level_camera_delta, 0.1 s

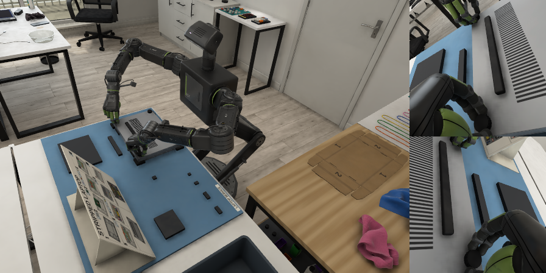R -401 899 1190, 0 100 0, 1 0 -100, 21, tips 13 28 124, 24 64 125, 6 66 125, -10 40 66, -21 39 60. L -235 899 946, 0 100 0, 79 0 -62, 19, tips 16 -29 124, 23 -63 125, 6 -63 125, -10 -40 65, -21 -39 58. Base. Camera 954, 5 64 77, 100 -7 0

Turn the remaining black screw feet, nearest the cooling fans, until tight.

R500500500500534500481t504521493i498492497m500488496r500500497l501500497 L500500499500534501483t501477491i498511496m500510495r500500497l500500498 B500500500
